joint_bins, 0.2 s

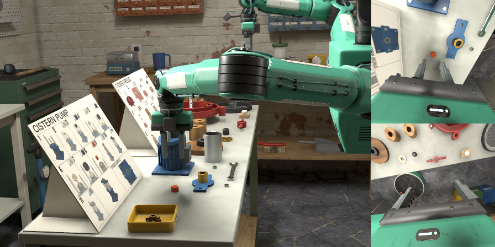R joints 7 115 9 100 -62 100 -167, 431 -546 322, 0 0 -100, 0 -100 0, 110. L joints 106 41 -107 100 -79 81 -33, 599 203 109, 0 1 -100, -100 -1 0, 36. Torso joints 578. Base. Camera 293 1576 521, 19 -96 -23, -98 -18 -4

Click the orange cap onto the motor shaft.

128 128 128 128 128 128 128 255 121 130 119 130 120 115 128 84 128 128 128 128
